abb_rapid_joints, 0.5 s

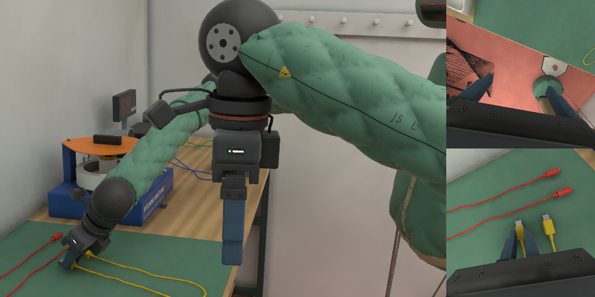R joints 93 4 -111 77 -119 76 104, 925 144 16, 53 -22 -82, -38 -93 0, 16. L joints -31 92 54 112 100 -110 25, 562 629 331, 0 0 -100, 0 -100 0, 110. Torso joints 607. Base. Camera 556 1166 572, 4 -96 -26, -100 -5 3
T_ROB_R: MoveAbsJ [93.0,4.5,-110.5,76.8,-119.0,75.9,103.6], vmax, fine, tool0;
T_ROB_R: g_MoveTo 15.6;
T_ROB_L: MoveAbsJ [-30.5,91.7,53.5,111.6,99.7,-110.4,24.7], vmax, fine, tool0;
T_ROB_L: g_MoveTo 110.0;
Set_torso [607.3];
Set_base [0.0,0.0,0.0];

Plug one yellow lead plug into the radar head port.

T_ROB_R: MoveAbsJ [97.6,9.9,-108.5,86.4,-117.4,79.5,104.3], vmax, fine, tool0;
T_ROB_R: g_MoveTo 0.4;
T_ROB_L: MoveAbsJ [-30.5,91.7,53.6,111.7,99.7,-110.5,24.8], vmax, fine, tool0;
